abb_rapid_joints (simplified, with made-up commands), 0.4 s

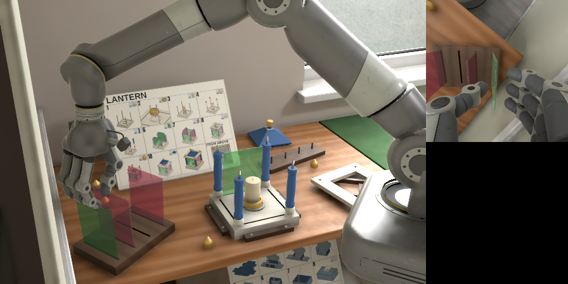R joints -2 44 19 75 -30 72 -81, 698 178 196, 0 7 -100, 15 99 7, 31, tips 0 -28 176, 30 26 178, 0 26 178, -30 26 178. Torso joints 776. Base. Camera 22 922 793, 41 -80 -44, -89 -45 -1
MoveAbsJ [-2.4,43.7,18.7,75.4,-30.4,72.5,-80.6], v10, fine, tool0;
g_MoveTo 30.5;
Set_thumb [0.0,-27.8,175.7];
Set_index [30.3,25.5,177.9];
Set_middle [0.0,26.0,178.1];
Set_ring [-30.3,25.5,177.7];
Set_torso [775.6];
Set_base [0.0,0.0,0.0];

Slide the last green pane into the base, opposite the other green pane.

MoveAbsJ [-2.5,44.1,18.9,75.4,-30.3,71.5,-80.7], v20, fine, tool0;
g_MoveTo 30.7;
Set_thumb [0.0,-27.9,175.6];
Set_index [30.3,25.6,177.8];
Set_middle [0.0,26.1,178.1];
Set_ring [-30.3,25.6,177.6];
